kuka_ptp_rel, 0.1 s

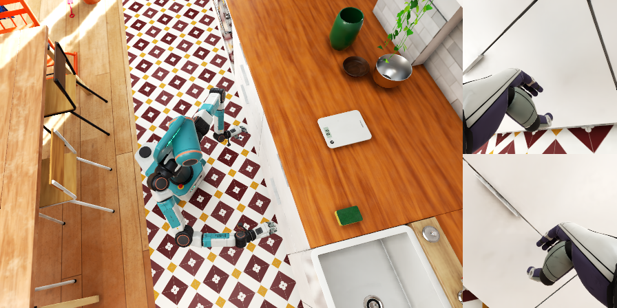R joints 74 31 -56 74 101 -27 -56, 775 -41 345, 36 41 -83, 45 70 55, 48, tips 15 16 122, 21 79 123, 4 80 123, -13 80 120, -28 81 107. L joints -16 67 -38 111 -42 -91 159, 271 499 177, 38 38 -85, -32 -80 -50, 50, tips 15 -15 122, 21 -80 123, 4 -80 123, -12 -80 120, -28 -82 106. Torso joints 17. Camera 763 -305 2014, -24 31 -92, 85 52 -5

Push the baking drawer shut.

R: PTP_REL {A1 -0.95, A2 2.23, A3 0.41, A4 2.65, A5 -0.10, A6 0.13, A7 0.84}
R: GRIP(50.0)
L: GRIP(50.2)
